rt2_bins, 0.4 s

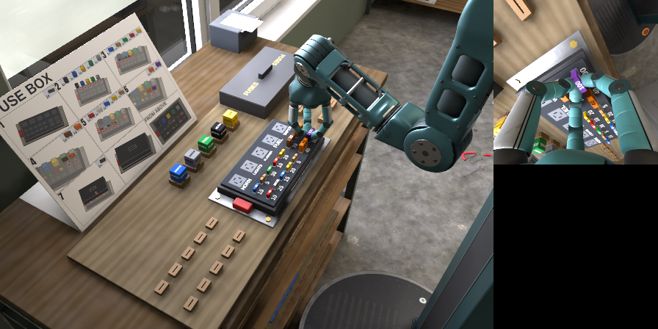R 337 -153 65, -6 4 -100, -32 95 5, 3, tips 0 -6 150, 14 8 152, -6 3 151. Base. Camera 192 638 756, 25 -66 -71, -94 -35 -1

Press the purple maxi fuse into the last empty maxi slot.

0 128 128 133 128 128 128 234 128 103 139 154 143 146 100 145 146 128 128 128
